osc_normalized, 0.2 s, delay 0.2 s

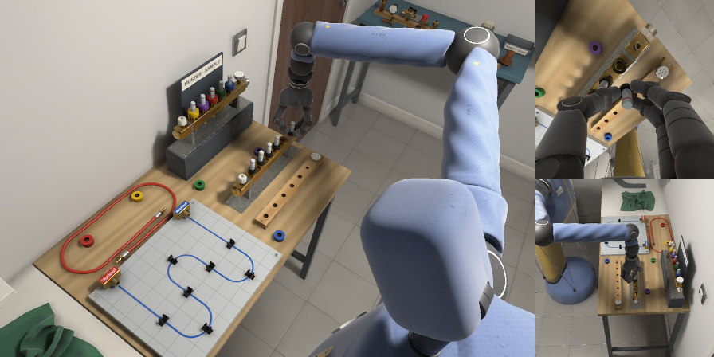R 761 -531 189, -1 0 -100, -59 -81 1, 13, tips 0 -18 176, 15 18 178, -15 17 177. Camera 84 301 1118, 45 -49 -75, -67 -74 9

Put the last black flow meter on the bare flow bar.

[0.060, -0.004, -0.002, 0.011, -0.001, 0.060, 1.00, 0.000, 0.000, 0.000, 0.000, 0.000, 0.000, 0.000, 0.000, 0.000]
